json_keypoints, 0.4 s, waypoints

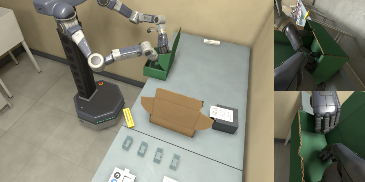R 612 -35 897, 1 -1 -100, 56 83 0, 70, tips 15 4 124, 21 90 125, 5 88 125, -12 89 122, -28 91 108. L 621 108 923, 49 4 -87, -7 100 1, 27, tips 13 -26 123, 22 -68 125, 2 -67 125, -12 -67 122, -27 -71 109. Base. Camera 880 -1022 1783, -26 61 -74, 92 40 0
{"right": {"points": [610.9, -33.7, 1017.4, 586.6, -72.1, 897.6, 637.1, 1.9, 897.2], "thumb": [14.6, 4.5, 124.3], "index": [20.9, 90.0, 125.0], "middle": [4.6, 88.0, 125.2], "ring": [-12.1, 89.2, 121.6], "little": [-27.8, 91.3, 108.4]}, "left": {"points": [562.2, 102.9, 1027.4, 619.1, 131.4, 923.0, 622.3, 84.8, 922.5], "thumb": [12.7, -26.1, 123.0], "index": [21.6, -68.2, 125.4], "middle": [1.8, -67.5, 124.8], "ring": [-12.4, -67.2, 121.5], "little": [-27.3, -71.5, 109.2]}, "base": [0.0, 0.0, 0.000]}

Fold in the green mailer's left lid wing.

{"right": {"points": [611.3, -32.4, 997.3, 581.6, -76.1, 880.8, 631.3, -2.8, 874.5], "thumb": [14.7, 4.5, 124.3], "index": [20.8, 89.4, 125.0], "middle": [6.0, 86.4, 128.1], "ring": [-12.1, 89.4, 121.6], "little": [-27.7, 91.5, 108.9]}, "left": {"points": [598.8, 107.4, 1079.8, 607.7, 144.0, 961.3, 616.8, 79.0, 960.1], "thumb": [14.3, -16.2, 124.5], "index": [21.5, -78.2, 125.2], "middle": [4.0, -77.6, 124.8], "ring": [-12.4, -78.1, 121.5], "little": [-27.7, -79.7, 109.1]}, "base": [0.1, 0.1, -0.001]}
